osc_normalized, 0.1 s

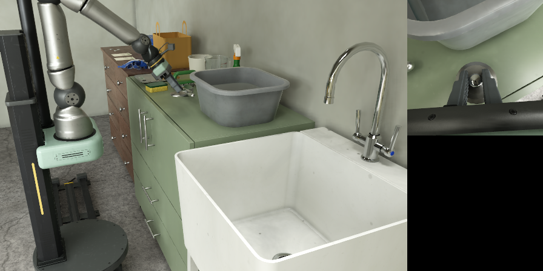R 449 -110 963, 56 -25 -79, -41 -91 1, 19. Base. Camera -34 -1517 1376, 36 85 -39, 92 -39 0

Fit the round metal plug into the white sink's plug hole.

[0.000, 0.000, 0.000, 0.000, 0.000, 0.000, 0.76, 0.000, -0.077, 0.000]
